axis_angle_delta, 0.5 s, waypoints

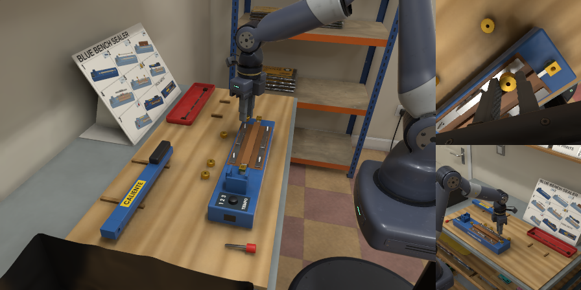R 503 -82 968, 0 0 -100, -40 -91 0, 22. Base. Camera 381 759 1408, 20 -82 -54, -97 -25 2

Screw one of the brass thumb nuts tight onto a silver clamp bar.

position: 0.0 0.0 -1.8; rotation: 0.14 -0.05 -0.99 0.1; gripper: 1.2
base: 0.0 0.0 0.1
